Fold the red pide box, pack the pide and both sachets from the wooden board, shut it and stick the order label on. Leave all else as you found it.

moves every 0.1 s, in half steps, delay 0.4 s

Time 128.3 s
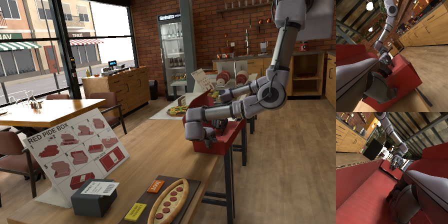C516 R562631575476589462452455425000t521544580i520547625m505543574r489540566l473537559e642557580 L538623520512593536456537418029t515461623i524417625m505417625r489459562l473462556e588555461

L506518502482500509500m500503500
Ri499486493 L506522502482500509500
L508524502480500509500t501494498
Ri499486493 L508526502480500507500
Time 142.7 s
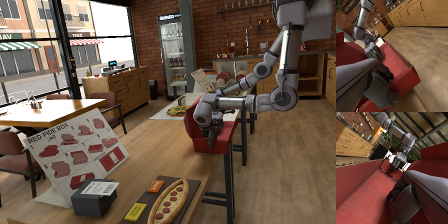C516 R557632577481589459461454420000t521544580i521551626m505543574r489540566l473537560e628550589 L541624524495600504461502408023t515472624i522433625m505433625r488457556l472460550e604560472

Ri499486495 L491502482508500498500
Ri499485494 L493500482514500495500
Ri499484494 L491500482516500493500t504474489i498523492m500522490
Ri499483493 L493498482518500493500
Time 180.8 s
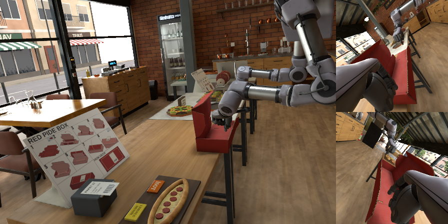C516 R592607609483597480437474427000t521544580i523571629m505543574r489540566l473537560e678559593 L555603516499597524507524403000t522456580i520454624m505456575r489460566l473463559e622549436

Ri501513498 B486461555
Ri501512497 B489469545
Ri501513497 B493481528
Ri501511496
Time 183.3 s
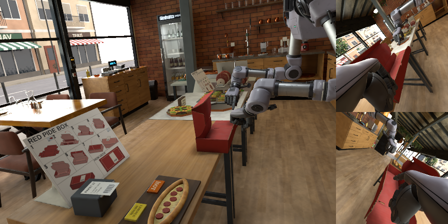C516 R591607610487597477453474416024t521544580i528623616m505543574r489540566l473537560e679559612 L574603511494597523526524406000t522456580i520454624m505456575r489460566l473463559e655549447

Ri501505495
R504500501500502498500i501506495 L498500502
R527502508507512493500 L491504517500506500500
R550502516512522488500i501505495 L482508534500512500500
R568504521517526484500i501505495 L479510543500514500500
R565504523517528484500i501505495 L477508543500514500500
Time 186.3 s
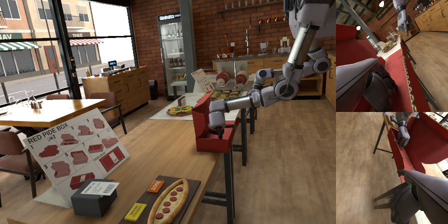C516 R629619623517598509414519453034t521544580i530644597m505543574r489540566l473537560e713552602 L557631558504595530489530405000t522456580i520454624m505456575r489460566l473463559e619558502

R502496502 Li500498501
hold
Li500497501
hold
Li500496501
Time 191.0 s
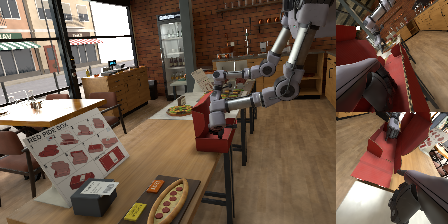C516 R575620652512598515438519424034t521544580i530643597m505543574r489540566l473537560e648552623 L557631557503595530488530405000t522456580i521450625m505456575r489460566l473463559e620559501

R506504501
R508504501 Li501492502
hold
hold
hold
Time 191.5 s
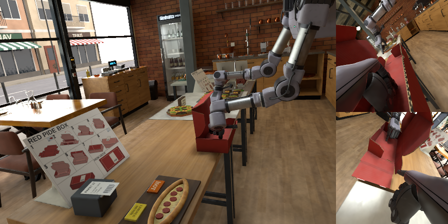C516 R576621652512598515438519424034t521544580i530643597m505543574r489540566l473537560e648553623 L557631557503595530488530405000t522456580i521451625m505456575r489460566l473463559e620559501

R464516510 L514526498
R429528515 L514530498
R425528490
R458530459 L514530498
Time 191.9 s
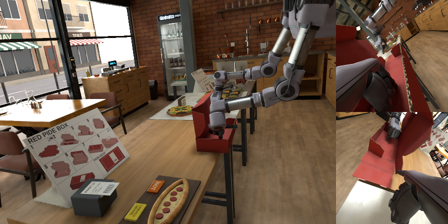C516 R576621652512598515438519424034t521544580i530643597m505543574r489540566l473537560e649553623 L557631557503595530488530405000t522456580i521451625m505456575r489460566l473463559e620559501

R504530450 Li501491502
R532524463
R552514476
R552504478
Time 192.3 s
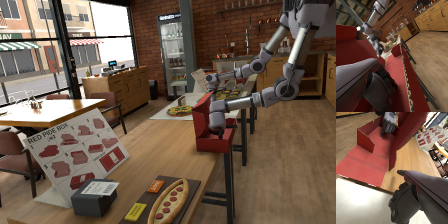C516 R564626651512598515438519424034t521544580i530643597m505543574r489540566l473537560e634546623 L557631558504595530488531406000t522456580i521451625m505456575r489460566l473463559e620558501

R553498474i501504494
R550500468500502500500
R544500456500506500500 Li501491502
R536500443498510500500i501504494
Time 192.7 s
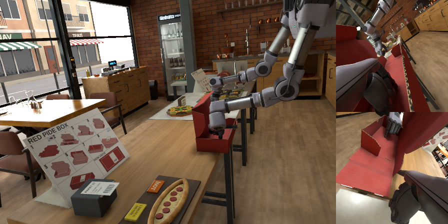C516 R569630644512598515438519424034t521544580i530643597m505543574r489540566l473537560e639551617 L557631557504595531488531406000t522456580i521450625m505456575r489460566l473463559e619558501

R525500433498512498500
R509500433500514498500
R490500436500512500500i501504494
R475502439500508500500
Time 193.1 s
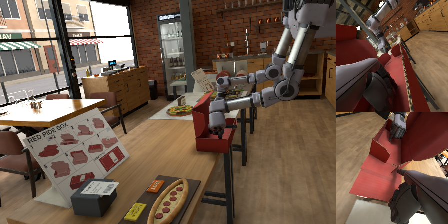C516 R578629636512598515435519426035t521544580i530645596m505543574r489540566l473537560e652557611 L557631557504595531488531406000t522456580i521451625m505456575r489460566l473463559e619558501

R461502453500504500500i501504494
R454502468i501504494 Li501490502
R470500485i501504494
Ri500502496
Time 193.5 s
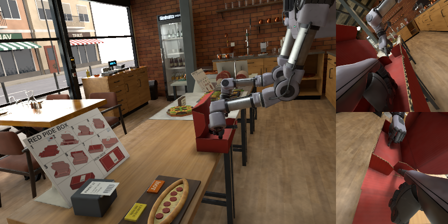C516 R578629622514598513429519432036t521544580i531646593m505543574r489540566l473537560e657560600 L557631557504595530488531406000t522456580i521450625m505456575r489460566l473463559e619558501

R510500504i500499501
R518500511i500498503
R540500527i500499502
R557496546i500501498
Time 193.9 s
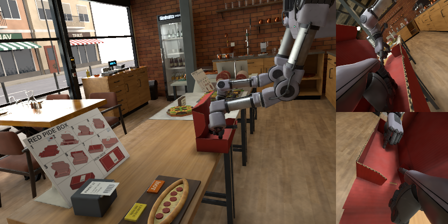C516 R570629616514598513428519433037t521544580i531650587m505543574r489540566l473537560e649558594 L557631557504595530488531406000t522456580i521450625m505456575r489460566l473463559e619558501

R553488571500496500500i500502496
R538478591500494500500i500499500
R543472600495500503500
R561476587491508509500 Li501492502
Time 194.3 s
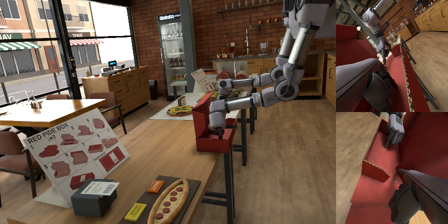C516 R575629619514598513428519433036t521544580i531647592m505543574r489540566l473537560e652559595 L557631557504595530488531406000t522456580i521450625m505456575r489460566l473463559e619558501

R584490566488514512500i500502498
R593504541487520516500
R602520510485524518500i500501498
R607530489485526520500i500498502
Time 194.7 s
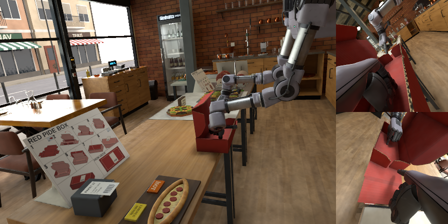C516 R584624636511599512428516432035t521544580i530644596m505543574r489540566l473537560e661559609 L557631557504595531488531406000t522456580i521450625m505456575r489460566l473463559e619558501

R612536482487526520500i500497503
R606536481487526520500
R571524489492516513500
R529510497497506506500
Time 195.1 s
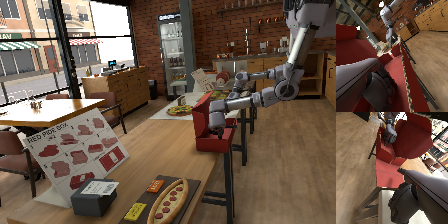C516 R602626642501600501418501442035t521544580i531646594m505543574r489540566l473537560e685556622 L557631557504595531488531406000t522456580i521450625m505456575r489460566l473463559e619558501

hold
hold
R534524487495510507500
R559550473491520517500
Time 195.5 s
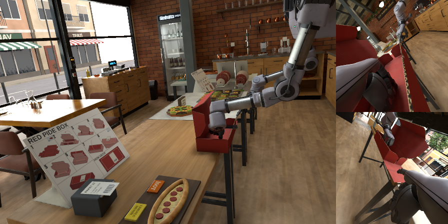C516 R618631639489599495412488455034t521544580i530643597m505543574r489540566l473537560e708549624 L557631557504595531488531406000t522456580i521450625m505456575r489460566l473463559e619558501

R559572471491520521500
R529578484493516521500
R492568497495508517500
R469552501496502512500
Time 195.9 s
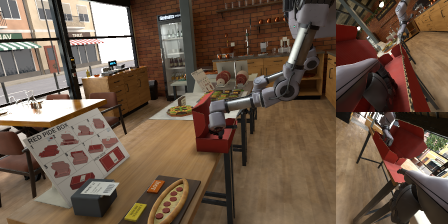C516 R621634637485599493410483459034t521544580i530643597m505543574r489540566l473537560e710548623 L557631557504595530488531406000t522456580i521450625m505456575r489460566l473463559e619558501

R451522502
R451496502500498502500
R465460502500490498500
R481432507501482496500
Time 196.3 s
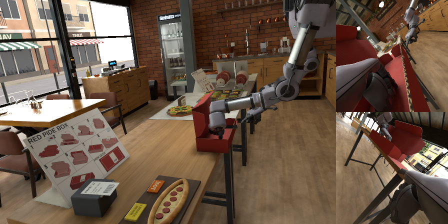C516 R624649633471595490410469469034t521544580i530643597m505543574r489540566l473537560e708550621 L557631557504595530488531406000t522456580i521450625m505456575r489460566l473463559e619558501

R485418508503478492500
R482418501506474491500i500501500
R475420490506472489500i500500501 Li501492502
R473424481506472487500i500501499
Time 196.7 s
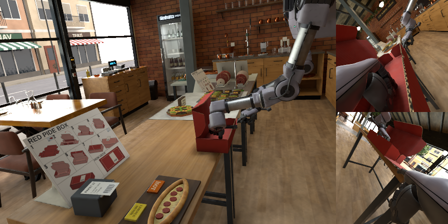C516 R614646633470595488412468465034t521544580i530642597m505543574r489540566l473537560e700553620 L557631557504595530488531406000t522456580i521450626m505456575r489460566l473463559e619558501

R468428471508470487500i500503496
R464434460510468487500i501504494
R461446451510470485500
R459456443510472485500i501504493
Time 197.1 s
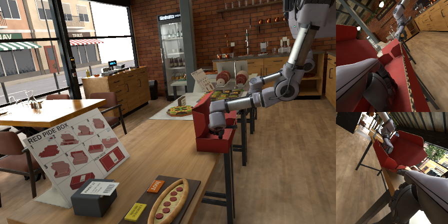C516 R610629633479597487418476448033t521544580i530641600m505543574r489540566l473537560e704551623 L557631557504595531488531406000t522456580i521450625m505456575r489460566l473463559e619558501

R464470437508480489500i501505494
R469484438505488495500
R481504444i500498504
R485516455i499496506 Li501491502
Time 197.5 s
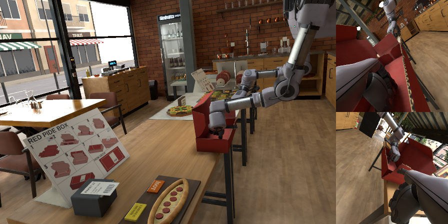C516 R602617624491599492429488430034t521544580i530643596m505543574r489540566l473537560e697555618 L557631557504595531488531406000t522456580i521451625m505456575r489460566l473463559e619558501

R495516471500500498500i499494507
R501508492i499493508
R513496520i499495505
R523490546i500497503
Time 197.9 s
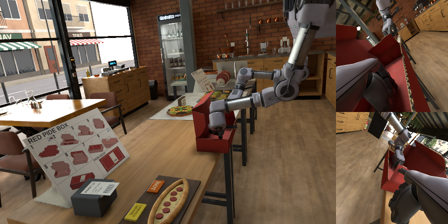C516 R596614613495600495434492425035t521544580i531645595m505543574r489540566l473537560e686560604 L557631557504595530488531406000t522456580i521451625m505456575r489460566l473463559e619558501

R529488570502498500500i500502497
R529488584500496500500i501504494
R525494595500492498500i501505493
R518498604500488498500i501507491
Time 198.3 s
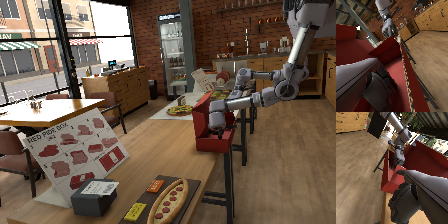C516 R596614613495600494434493425032t521544580i530640601m505543574r489540566l473537560e684561601 L557631557504595531488531406000t522456580i521450625m505456575r489460566l473463559e619558501

R500496603500480500500i500504496
R484490599500474500500i500500501
R484490564500482500500i500497505
R494494525500492500500i500497504
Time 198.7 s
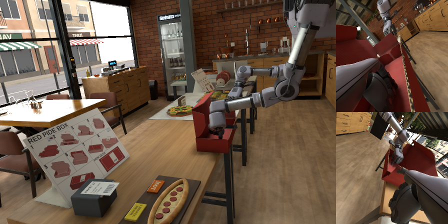C516 R601612630496600495437493422034t521544580i530643595m505543574r489540566l473537560e689556620 L557631557504595531488531406000t522456580i521450625m505456575r489460566l473463559e619558501

hold
R504502499
Ri500499501
Rt499500508i499495506m500500504
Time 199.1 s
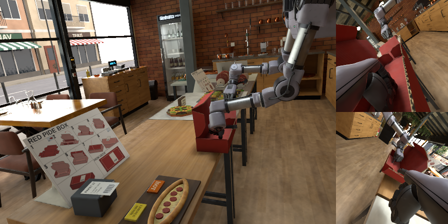C516 R598611646496600494448493415035t521544580i531645595m505543574r489540566l473537560e680551635 L557631557504595531488531406000t522456580i521451625m505456575r489460566l473463559e619558501

Rt498491529i498486514m500505522
Rt495467542i497472522m500528543
Rt495449533i497470520m500552544
Rt497455515i498480512m500552527
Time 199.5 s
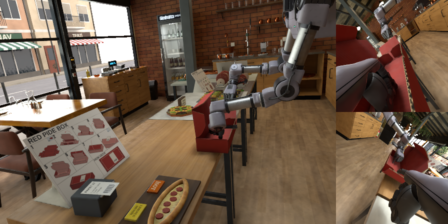C516 R598611646496600494449493415034t521544581i530643597m505543574r489540566l473537560e680551635 L557631557504595531488531406000t522456580i521450625m505456575r489460566l473463559e619558501

Rt499472501i499488506m500537508
Rm500518500
Rt499495499m500508500
hold
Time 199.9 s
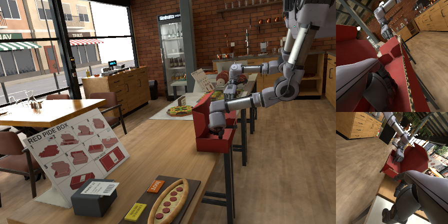C516 R598611646496600494449493415075t516507625i527614621m505580623r489540566l473537560e680551635 L557631557504595531488531406000t522456580i521450625m505456575r489460566l473463559e619558501

Rt500505501i500498501m500497500
R500500500495498505500t500509501i499495501m500493500
R494500497488496510500t500512501i499492501m500490500
R492500497486494512500t500512500i499490500m500490500
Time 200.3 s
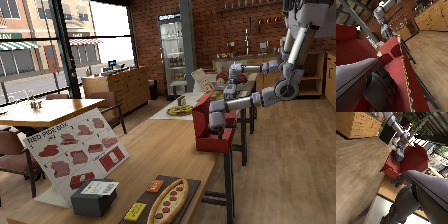C516 R598611646496600494449493415096t515488623i526606624m505606625r489540566l473537560e680551635 L557631557504595531488531406000t522456580i521450625m505456575r489460566l473463559e619558501

R492500497486494514500i499490500m500489500
R492500497486494514500t500504499i499490500m500489500
R494502497486496514500t500501498i499490500m500489500 L516530501
R493502495486496514500t500505500i499489500m500489500
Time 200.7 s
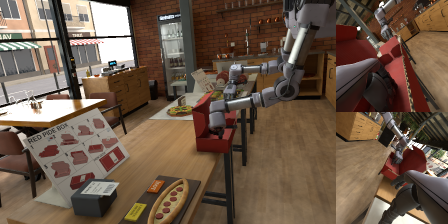C516 R596611645492599489451486414086t515497624i525599626m505598625r489540566l473537560e680550636 L557631557504595531488531406000t522456580i521450625m505456575r489460566l473463559e619558501

R495502495484494514500t500508500i499489500m500495500
R492502497484494514500t500510500i500495500m500495500
R494504497486494514500t499500500i500499500m500499500l500500499 L516530499
R496504497486494514500t500509500i500495500m500493499r500500499l500500498
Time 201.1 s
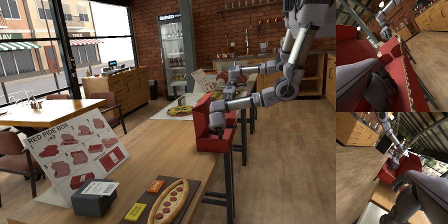C516 R594611643482596478456472415065t515505624i524586625m505584625r489540566l473537560e678550638 L557631557504595530488531406000t522456580i521450625m505456575r489460566l473463559e619558501

R496508497486494512500t499500500i500498500m500499500r500501500l500500499
R495524495488496510500t500504500m500499500r500501500 Li501491502
R490538486493498507500t500501500r500500501l500500501
R488536474500498502500
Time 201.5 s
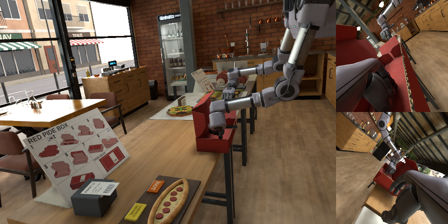C516 R591611642474591467463459417052t515512625i523579625m505579625r489540566l473537560e674549639 L557631557503595531488531406000t522456580i521450625m505456575r489460566l473463559e619558501

R488524464509498497500
R487502453511500496500
R484482447511500496500
R484472447
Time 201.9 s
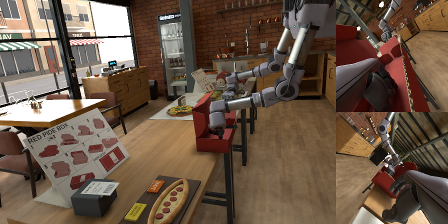C516 R588616639469586460468451419046t515516625i523576625m505577625r489540566l473537559e666549638 L557631557503595530488531406000t522456580i521450625m505456575r489460566l473463559e620558501

R483472445502500498500
R483472443
R479468440
R478472436
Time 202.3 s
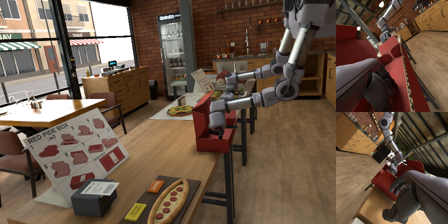C516 R584615630471589465468457416045t515516625i523576625m505577625r489540567l473537560e667553632 L557631557503595531488531406000t522456580i521450625m505456575r489460566l473463559e619558501

R477482431
R479490432502500498500
R480498436507500497500
R483508443511500496500
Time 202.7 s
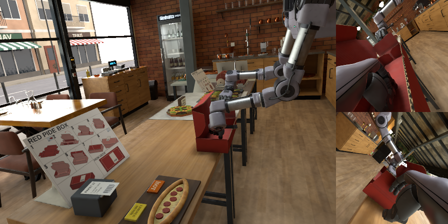C516 R580609617472590466467458416045t515516625i523576625m505576625r489540567l473537560e669556624 L557631557503595530488531406000t522456580i521450625m505456575r489460566l473463559e619558501

R484520449515500494500
R490532462520500491500i500504500
R496540477522500491500 Li501490502
R501544492522500491500i500505501
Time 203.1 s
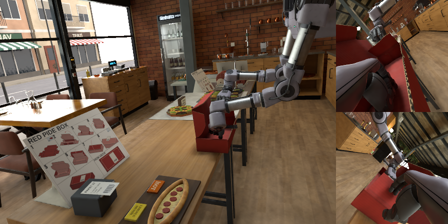C516 R575607604473591468467460414044t515516625i523574625m505577625r489540567l473537560e666559612 L557631557503595530488531406000t522456580i521450625m505456575r489460566l473463559e619558501

R506542501519500493500i500504501
R509538508519500493500i500503501
R510532512520500491500
R511522518524500490500
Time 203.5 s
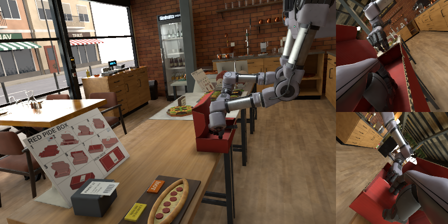C516 R572614597477595481465474410045t515516625i523575625m505577625r489540567l473537560e661560599 L557631557503595530488531406000t522456580i521450625m505456575r489460566l473463559e619558501

R511514518524500490500i500499500m500499500
R510508514517500493500
Ri500496499m500497500 Li501492502
Ri500495499m500496500
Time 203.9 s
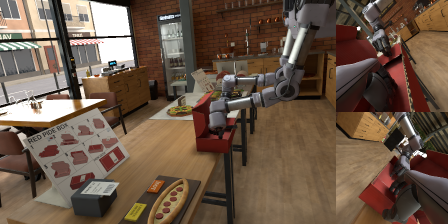C516 R573621599483598494464488407047t515517625i523580626m505578625r489540567l473537560e658560594 L557631557503595530488531406000t522456580i521450626m505456575r489460566l473463559e619558501

hold
Ri500495499m500495499
Ri499494500 Li501493501
Rt500502500i500499500m500497499
